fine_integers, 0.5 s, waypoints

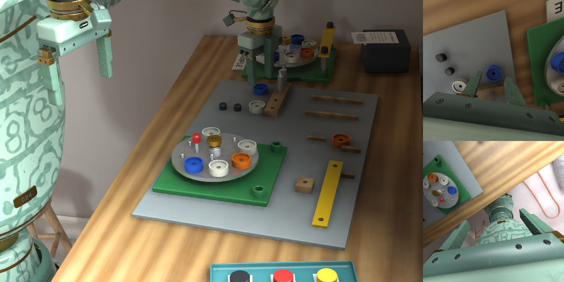R 348 12 294, 0 0 -100, 0 -100 0, 110. L 327 618 52, 0 0 -100, 18 98 0, 50. Base. Camera 1135 -722 794, -50 70 -51, 82 57 -4
34812,1197,29432,31412,-1,-27,11000,32714,61847,5190,2788,31244,-58,5015,0,0,0

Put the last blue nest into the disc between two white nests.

34865,1187,29443,31417,-6,-21,11000,32877,61910,2527,2804,31243,-54,5072,-8,-7,-1
